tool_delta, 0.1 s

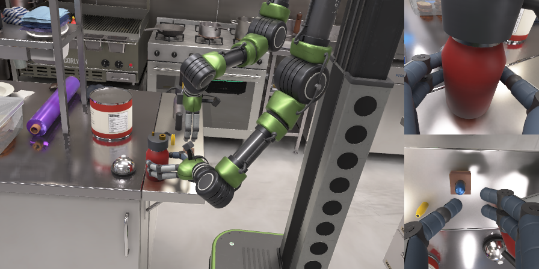R 10 556 1020, 1 100 -5, 13 -5 -99, 22, tips 0 -20 146, 12 19 146, -12 19 146. L -75 596 916, -86 17 49, 49 0 87, 57, tips 0 38 145, 12 -36 146, -12 -36 146. Base. Camera 652, 4 48 88, 100 -9 0

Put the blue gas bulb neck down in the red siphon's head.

R502483501506501476501t500500499i500500500m500500500 L500500500500500500485t500474494i500521496m500522496 B500500500
